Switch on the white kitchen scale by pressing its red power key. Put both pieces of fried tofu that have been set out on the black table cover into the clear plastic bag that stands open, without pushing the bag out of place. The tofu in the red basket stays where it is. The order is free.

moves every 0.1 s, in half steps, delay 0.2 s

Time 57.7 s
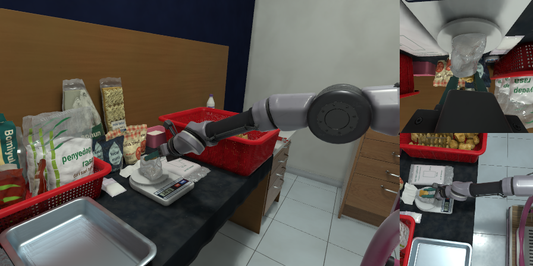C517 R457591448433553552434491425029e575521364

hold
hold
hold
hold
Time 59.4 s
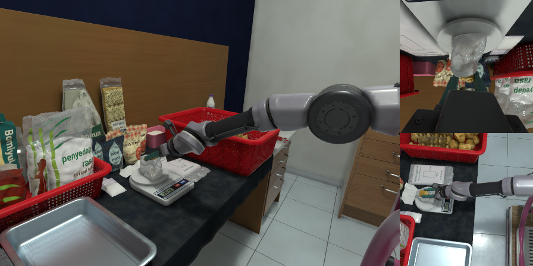C517 R457591448433553552434491425029e575521364

hold
hold
hold
hold
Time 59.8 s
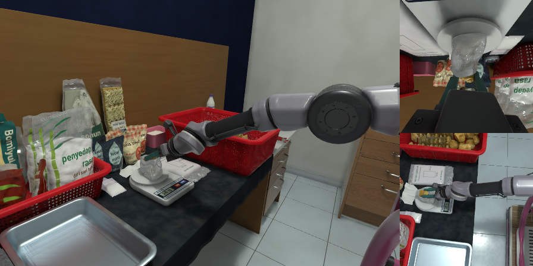C517 R457591448433553552434491425029e575521364

hold
hold
hold
hold
hold
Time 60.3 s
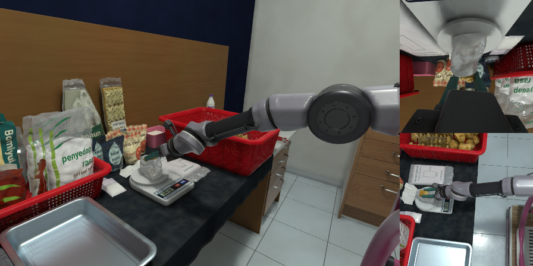C517 R457591448433553552434491425029e575521364

hold
hold
hold
hold
hold
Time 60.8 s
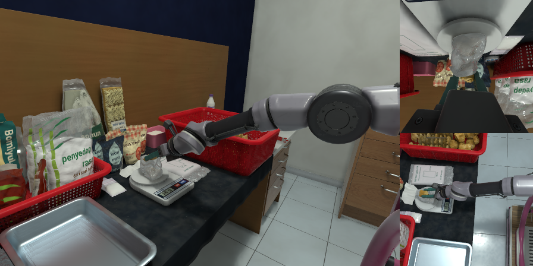C517 R457591448433553552434491425029e575521364

hold
hold
hold
hold
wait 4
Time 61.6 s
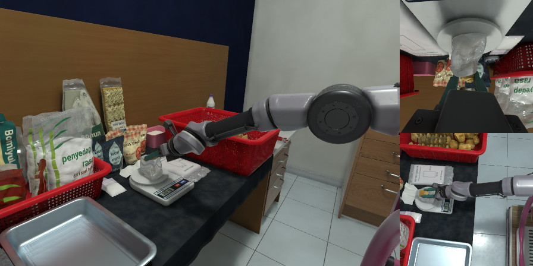C517 R457591448433553552434491425029e575521364

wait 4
R503496496
R503500494503498501500
R507502492504496500500
R509506491504496500500
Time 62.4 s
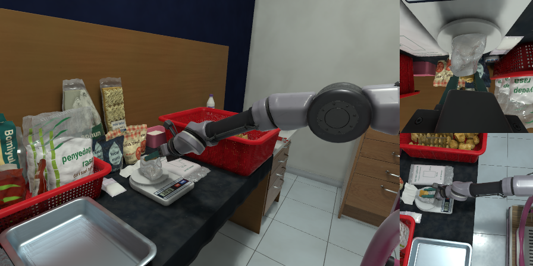C517 R457591448433553552435491425029e574519364

R509504491505496502500
R509504491505496502500
R508502493504496500500
R506502494
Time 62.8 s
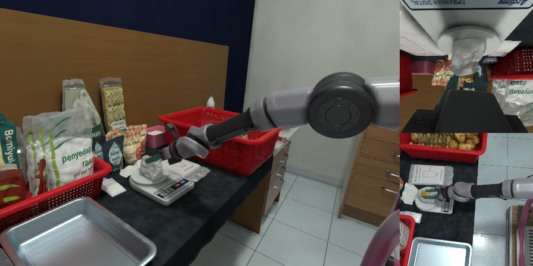C517 R459592446431550552437494422029e571515360

R503500498502500499500
hold
hold
R501496497500500500517
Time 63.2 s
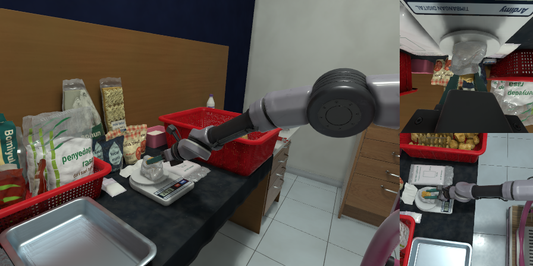C517 R460593446431550552438495422029e571515359

hold
hold
hold
hold
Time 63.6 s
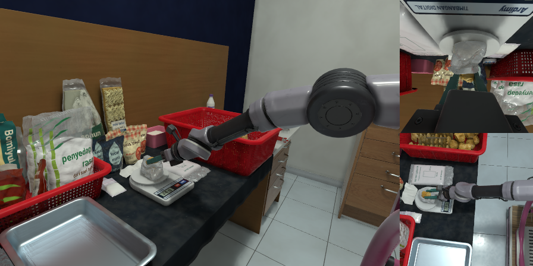C517 R460593446431550552438495422041e571515359

hold
hold
R503484498
R506464494
